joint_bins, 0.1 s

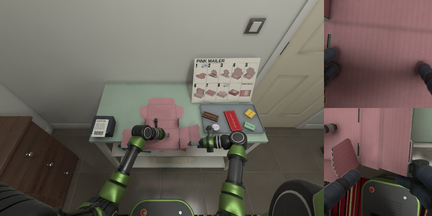R joints 21 -7 99 67 -103 67, 447 -181 69, 28 43 -86, 13 -90 -41, 47, tips 0 -32 146, 12 32 147, -12 31 147. L joints -20 0 91 33 -62 93, 524 31 21, 38 4 -92, 1 -100 -4, 104, tips 0 61 146, 12 -60 147, -12 -60 146. Torso joints 641. Base. Head 0 54. Camera 106 0 891, 58 0 -81, 0 -100 0

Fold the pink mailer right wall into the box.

121 127 135 129 132 136 92 128 128 128 128 128 128 128 128 128 128 128 128 128 128 128 217 128 128 128 128 128 128 128 128 128 128 128 128 128 128 128
